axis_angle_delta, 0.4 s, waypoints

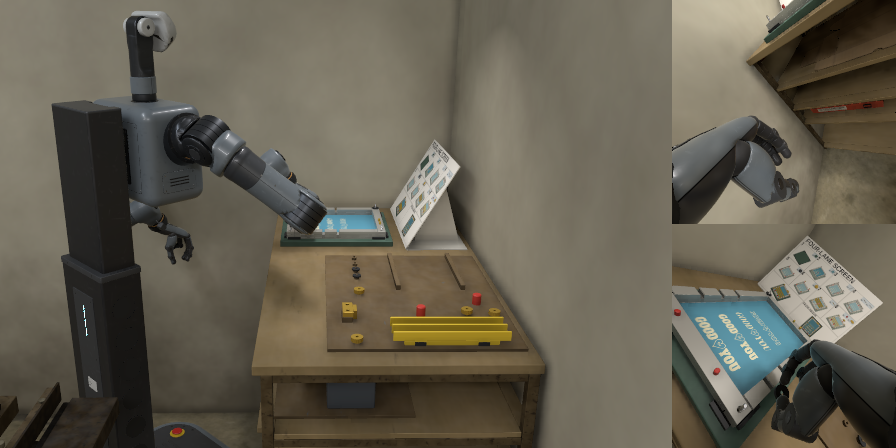R 494 -127 961, 1 0 -100, 90 -43 1, 7, tips 17 29 108, 25 59 109, 6 45 65, -13 42 58. L 290 261 788, 1 0 -100, -100 0 -1, 30, tips 17 -24 124, 26 -70 125, 6 -70 125, -13 -41 66. Base. Camera -865 -1546 1597, 69 65 -31, 69 -72 1

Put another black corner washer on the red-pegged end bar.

right position: -1.4 2.7 -0.3; rotation: 0.01 0.03 1.00 15.6; gripper: 0.0; thumb: 0.1 0.5 -0.2; index: 0.0 -0.4 -0.2; middle: 0.0 0.0 0.0; ring: 0.0 0.0 0.0
left gripper: 3.0; thumb: 0.0 0.0 0.0; index: 0.0 0.0 0.0; middle: 0.0 0.0 0.0; ring: 0.0 0.0 -0.1
base: 0.0 0.0 0.0
